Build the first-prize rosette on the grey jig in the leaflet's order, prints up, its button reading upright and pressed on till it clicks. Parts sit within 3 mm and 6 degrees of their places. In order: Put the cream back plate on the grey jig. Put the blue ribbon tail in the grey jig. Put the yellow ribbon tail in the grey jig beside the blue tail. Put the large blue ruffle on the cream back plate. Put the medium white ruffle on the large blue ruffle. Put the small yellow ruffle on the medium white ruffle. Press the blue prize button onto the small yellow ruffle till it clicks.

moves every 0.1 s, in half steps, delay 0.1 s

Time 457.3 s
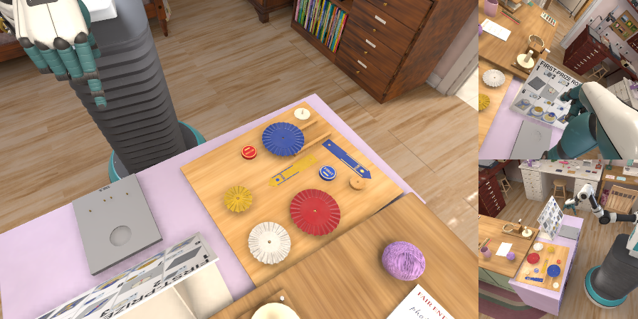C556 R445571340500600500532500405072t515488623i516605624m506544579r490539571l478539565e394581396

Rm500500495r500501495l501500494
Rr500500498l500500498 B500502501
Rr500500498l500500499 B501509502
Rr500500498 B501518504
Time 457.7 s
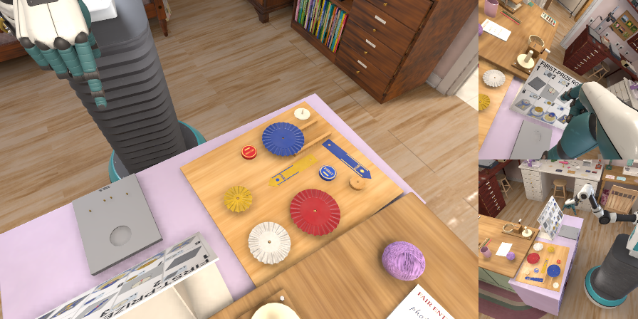C556 R445571340500600500532500405072t515488623i516605624m506544574r490540568l479539560e394581396

Rr500500498 B501528507
B502536509
Rr500501499 B503544511
B503551513
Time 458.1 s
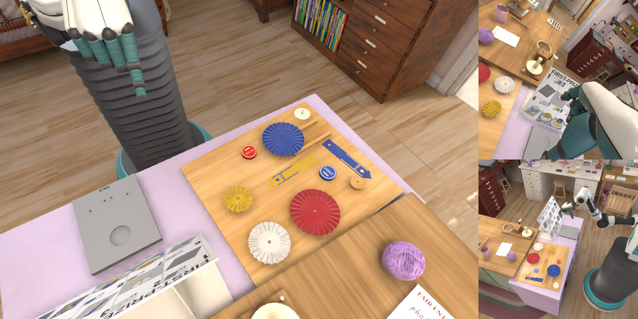C556 R464571346500600500534500406072t515488623i516605624m506544574r490540566l479539560e411581401

B503557514
B503561515
B503566516
B503568517
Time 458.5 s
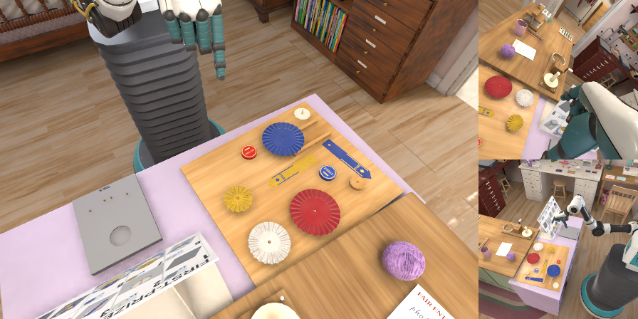C556 R490571355500600500538500407072t515488623i516605624m506544574r490540566l479539560e431581407

B503569518
B503568517
B503566516
B503565516
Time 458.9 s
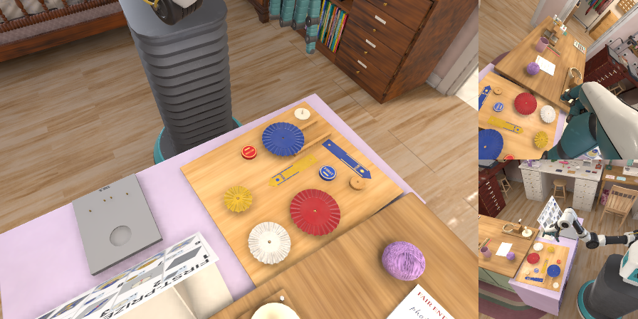C556 R528571371500600500543500410072t515488623i516605624m506544574r490540566l479539560e470581420

B503559515
B503556514
B502549513
B502541511
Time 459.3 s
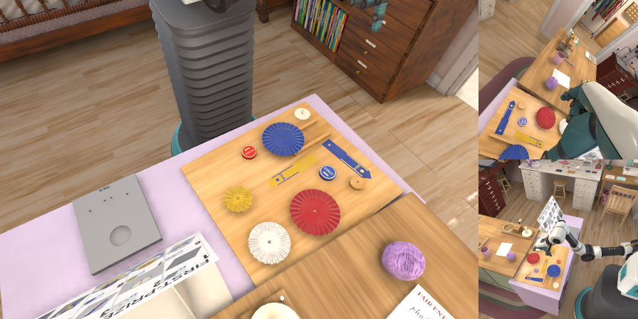C556 R556571384500600500547500412072t515488623i516605624m506544574r490540566l479539560e495581431

B502533508
B502525506
B501516504
hold
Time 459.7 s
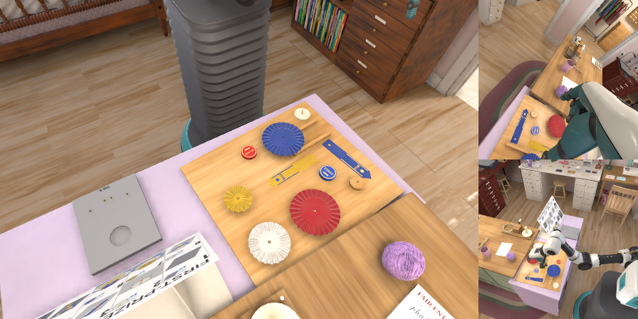C556 R568571390500600500548500412072t515488623i516605624m506544574r490540566l479539560e507581436

hold
R494496501
hold
hold
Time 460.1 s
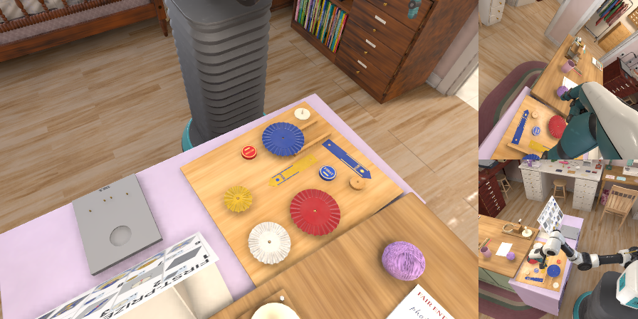C556 R567571390500600500548500412072t515488623i516605624m506544574r490540566l479539560e507581436

hold
R498510463492512493500t500511501i499489501
R491522418484522486500
R487536386479528479500t500513501i500487501
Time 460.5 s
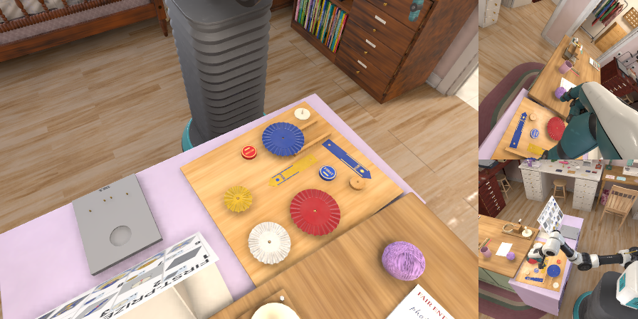C556 R568573382504600495542494409059t515496624i515596625m506544574r490540566l479539560e505584434

R488540385475528477500t500512500i500487500
R493546390472530471500t500513500i500487500
R499548398471528468500t500512500i500488500
R505552406470524466500t500512500i500488500
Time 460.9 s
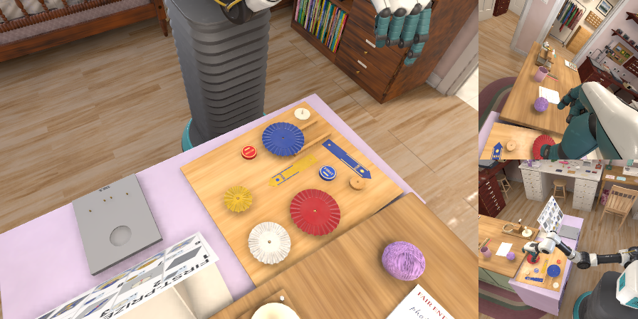C556 R566581361518596479523475406040t515509624i515583625m506544574r490540566l479539560e501590432

R510556415468522467500t500511500i500488500
R513564427465520466500t500509500i500489500
R517566440464516462500t500509500i500495500
R518568455462510463500t500501500i500499500
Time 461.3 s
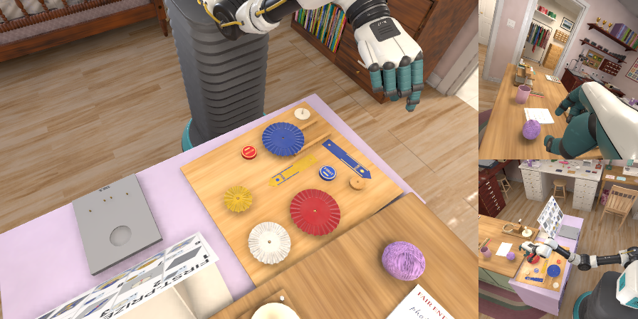C556 R570595342536580453498450414019t515522624i515569625m506544574r490540566l479539560e496605433

R517570467463506465500t501506498i501492498m500500499r500500499l500500499
R514572484462498468500t500503500i500497500m500500501r500500501l501500500
R512572497462490468500t501509498i501492498m500500499r500500499l500500499
R506572508464480471500t501517495i502485495m500500497r500500497l500500498
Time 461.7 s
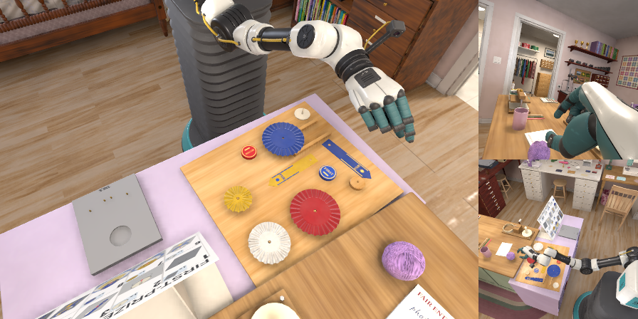C556 R573607336550559437486433427013t516526624i516565625m506543574r490540566l479539559e494614437

R503566516467474474500t500502500i500497500m500501500r500500499l501500500
R498556523475470481500t500506499i500494499m500500499r500500499l500500499
R496544529480466487500t499490503i498512503m500500502r500500502l500500502
R492536529482468491500l500500501e474528506
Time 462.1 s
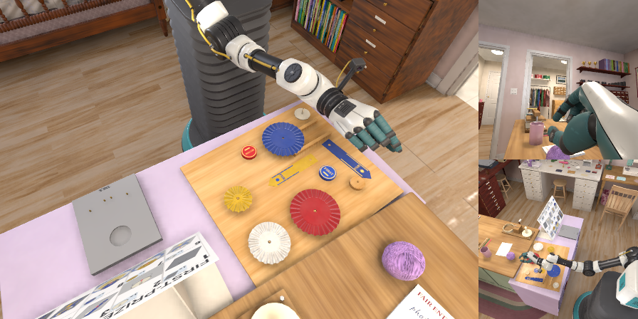C556 R574620340572535440488421440001t516535622i516558623m506544573r490540564l479539558e486626442

R494524523488474493500t499492502i499509502m500500502e494518514
R496514520494480496500e503510516
R496508515497484499500e495506504
R495508516498484501500e485506496
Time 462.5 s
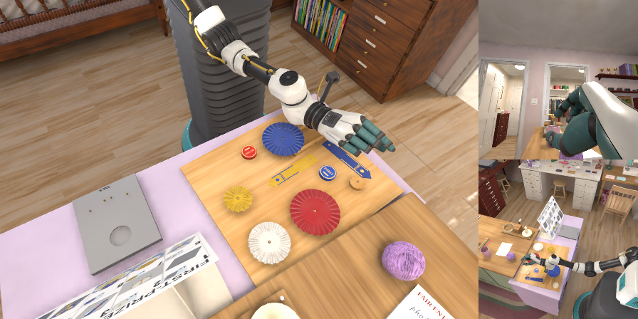C556 R573624343581530449494418443014t515527624i515567625m506544574r490540566l479539559e485629444

R492508515497484499500e480506492
R490508516496482500500
R486514527497470504500
R481520538499456507500
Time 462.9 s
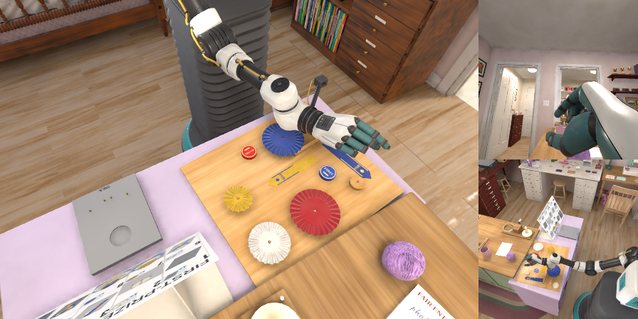C556 R572627347588529462503417444014t515527624i515567625m506544574r490540566l479539559e481631443

R476526547503452512500
R473530549507454514500
R472530556511454519500
R469530560513454522500
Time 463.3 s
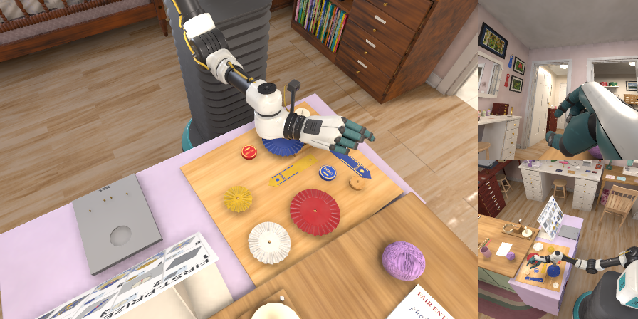C556 R566634358592539493529421446014t515527624i515567625m506544574r490540566l479539559e474634442

R471530563517456525500
R469528564518458527500
R468526567519460529500
R468522567519462531500
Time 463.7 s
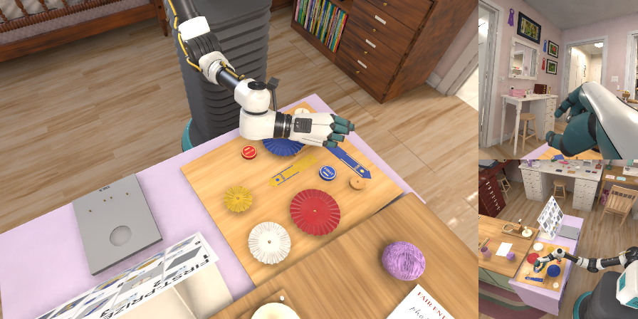C556 R560641372581554524558436450014t515527624i515567625m506544574r490540566l479539559e470636442

R468520567520464532500
R470516570521466534500
R471516572522468536500
R470512575523468538500
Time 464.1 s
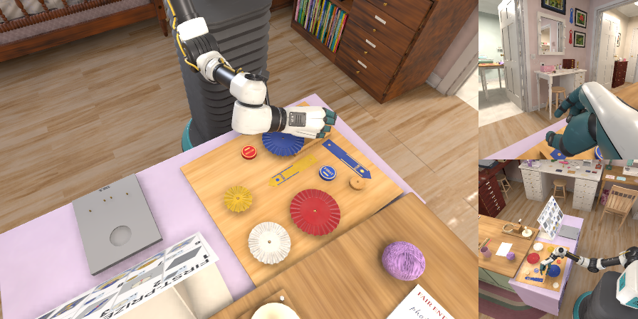C556 R553646384561564546579456457014t515527624i515567625m506544574r490540566l479539559e469636442

R469512578523468538500
R468510580523468538500
R468508580523468538500
R471506572522472536500
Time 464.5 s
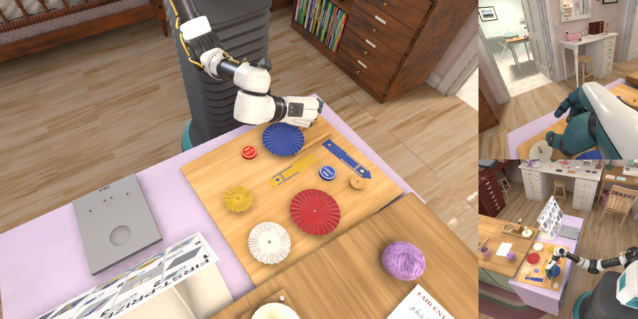C556 R545650400532567567594485470014t515527624i515567625m506544574r490540566l479539559e472636444

R483502546513482522500
hold
hold
hold
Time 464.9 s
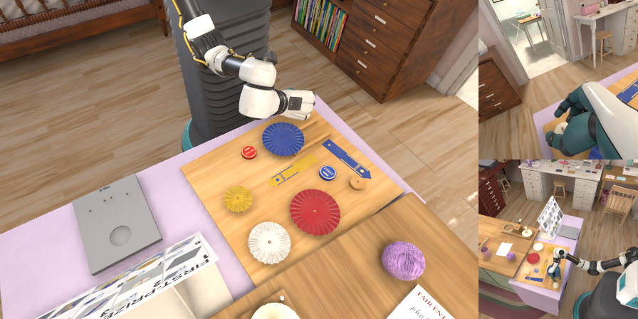C556 R541650408515564575598500480014t515527624i515567625m506544574r490540566l479539559e475636446

hold
hold
R503494505
R503492505
R503494505
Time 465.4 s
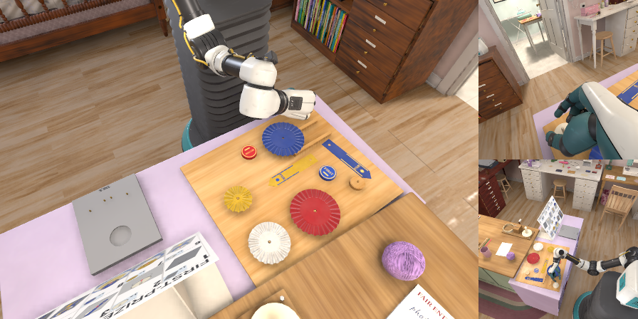C556 R541650408516564575598500480014t515527624i515567625m506544574r490540566l479539559e475636446

hold
hold
R512504501
R521514503
R529528504
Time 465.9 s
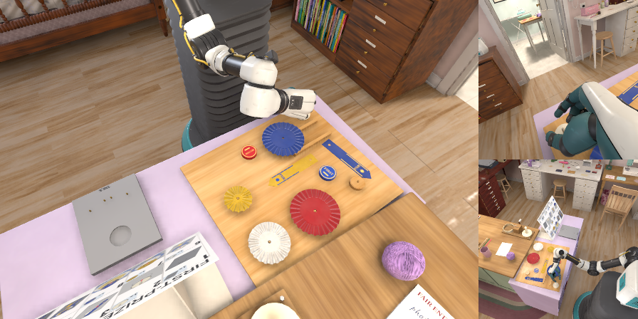C556 R542651408516564575598500480014t515527624i515567625m506544574r490540566l479539559e476635446

R524540504
R516542501
R505538502
R501534502
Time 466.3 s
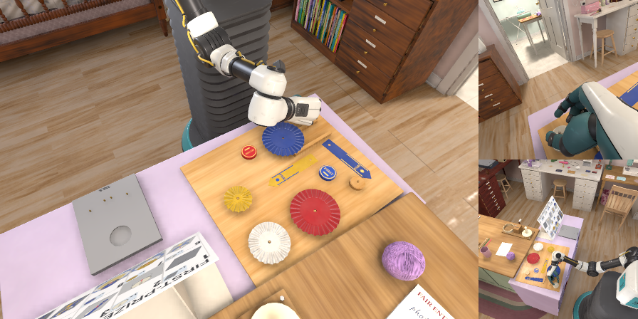C556 R547659408515564575598500480014t515527624i515567625m506544574r490540566l479539559e478635446

R499532503
R502524504
R502516504
R501506502
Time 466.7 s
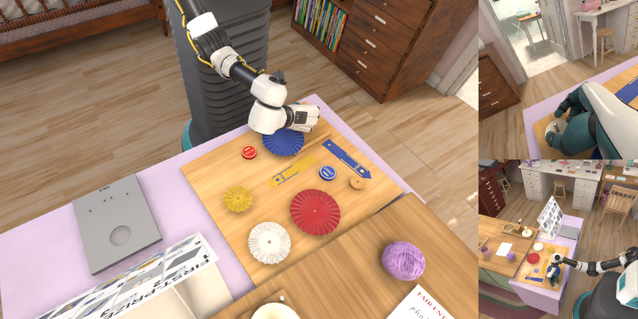C556 R547665409515564575598500480014t515527624i515567625m506544574r490540566l479539559e478635446

R499502503501500502500
hold
hold
R500502504t500506500i500495500
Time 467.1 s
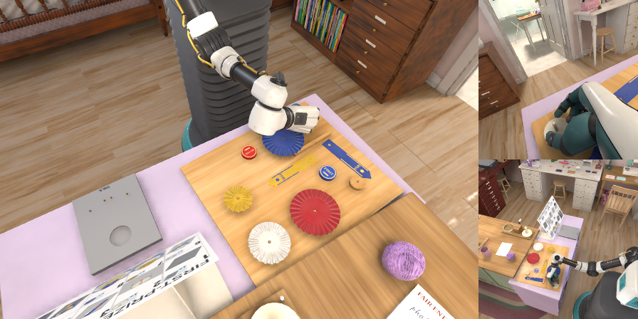C556 R547665408515565575598500480014t515527624i515567625m506544574r490540566l479539559e478635446

hold
Rt500506500i500495500
Rt500505500i500495500
Rt500504500i500495500
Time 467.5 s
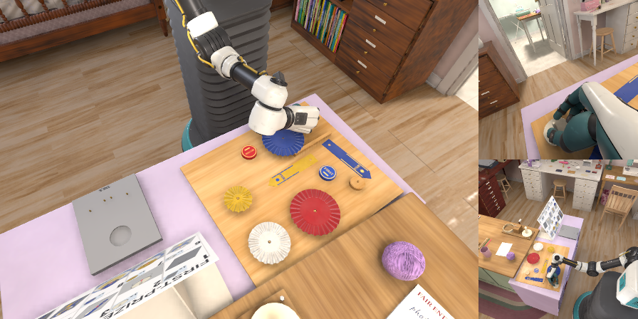C556 R547665408515565574598500480004t515533624i515561626m506544574r490540566l479539559e478635446

Rt500504500i501495500
Rt500505500i501495500
Rt500505500i501495500
Rt500505500i500495500
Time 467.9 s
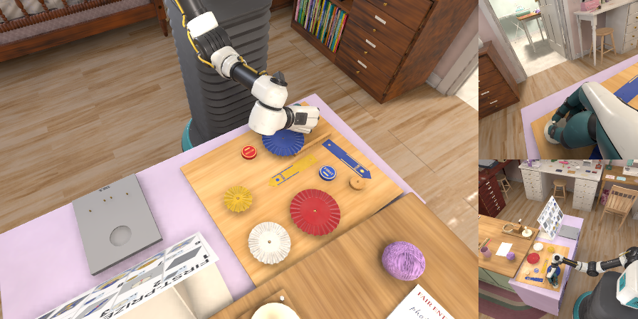C556 R547665408515565574598500480000t515538625i516556626m506544574r490540566l479539559e478635446

Rt500503499i500496499m500500499
R500500504t500504498i500496498m500500497r500500498l500500499
R500496504i501496498r500500497l500500498
R500488504m500500497
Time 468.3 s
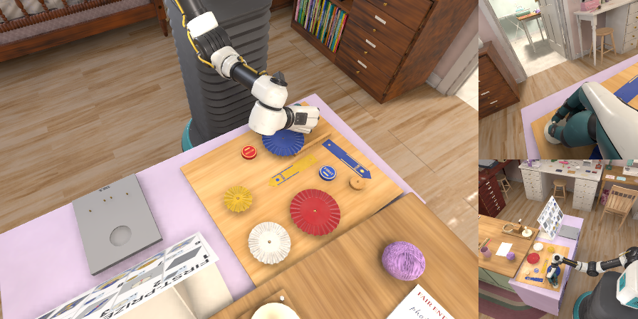C556 R547665408515565575598500480000t515538624i516555626m506544572r490540564l479539558e478635446

R498480505m500500498r500501498l500500498
R499472503
R499466503
R501460502
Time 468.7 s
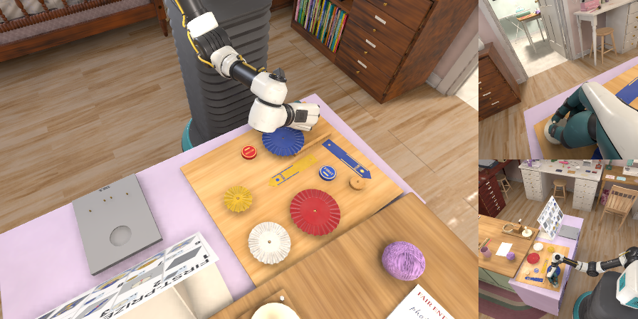C556 R546661409515564575598500480000t515538624i516555626m506544570r490541562l479539557e478635446

R502460504
R502464504
R501478502
R501490502
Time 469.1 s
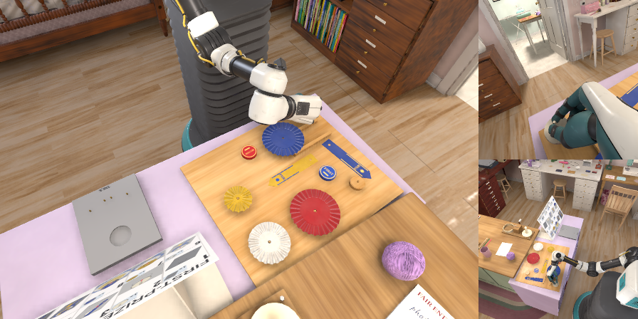C556 R547655409515564575598500480000t515538624i516555626m506544570r490541562l479539556e479634446

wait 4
R499498503
hold
hold
hold
R474490484500514500500
R444484463500530500500
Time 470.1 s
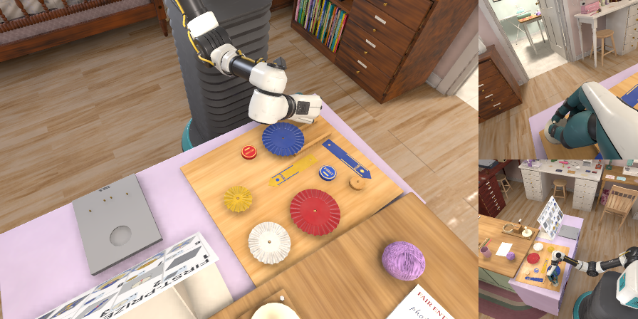C556 R546655408516564575598500480000t515538624i516555626m506544570r490541562l479539556e479634446

R413480440498542501500
R399480431500546500500
R390484425501548502500
R391488427501546502500
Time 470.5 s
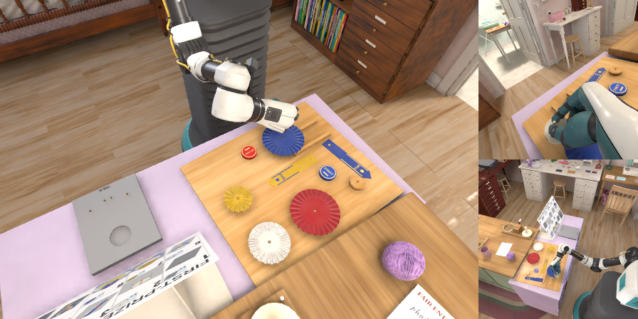C556 R527651393539565566586501449000t515538624i516555626m506544570r490541562l479539556e456642444

R392490426501542502500
R394492425502540499500
R394494425502540499500
R392496426500540500500
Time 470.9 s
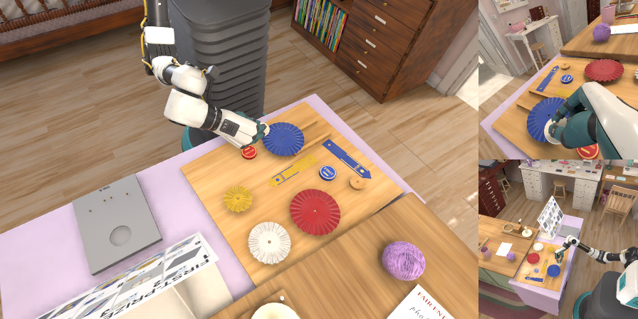C556 R506650377556564552568502426000t515538624i516555626m506544570r490541562l479539556e432640441

R392498426501538502500t501503499m500500499r500500499l500501499
R392500426501538502500
R394502425500538500500
R395504427500538500500
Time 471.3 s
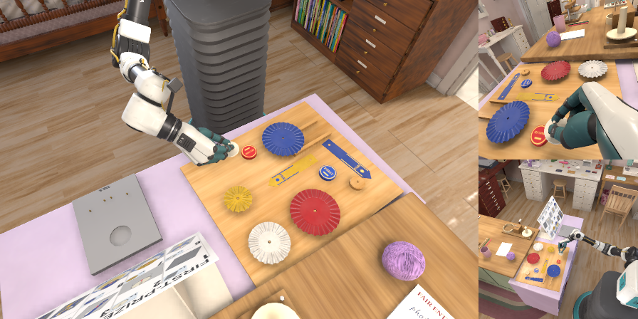C556 R484650361567565536546503411000t515538624i516555626m506544569r490541562l479540556e413633440

R395504427500538500500
R397506426501538502500
R397510426501540502500
R398510428498540501500
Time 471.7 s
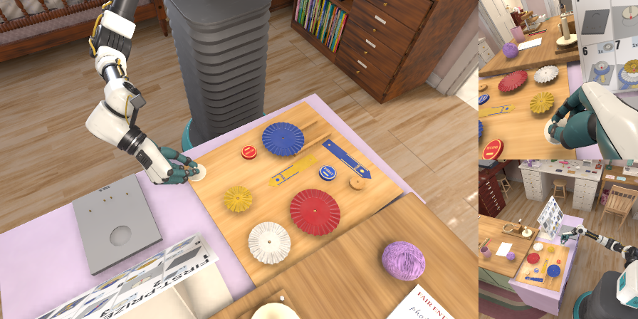C556 R463652344574565518521503402000t515538624i516555626m506544569r490541562l479540556e404626439

R396514429500540500500
R399514429500540500500
R398518428501544502500
R401520430501546502500
